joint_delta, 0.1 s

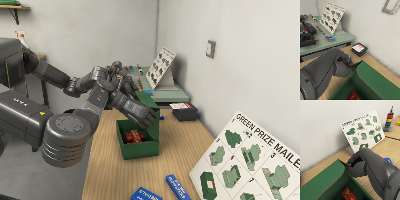R joints 71 34 -80 112 13 -93 147, 575 -120 964, 66 36 -66, 50 -86 3, 0, tips 16 40 124, 21 53 125, 3 51 126, -12 50 121, -28 49 109. L joints 49 25 -52 112 -3 -97 124, 572 119 967, 67 -34 -66, -49 -87 -4, 0, tips 15 -40 124, 21 -53 125, 4 -52 125, -12 -52 120, -28 -50 109. Torso joints 282. Base. Camera 354 -852 1325, 26 90 -35, 97 -26 4

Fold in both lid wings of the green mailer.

R495464493492480452528500t501519493i499489496m501494497r500499500l500500500 L502469480491461466527501t502481492i500509496m501508496r500501500 B500500500
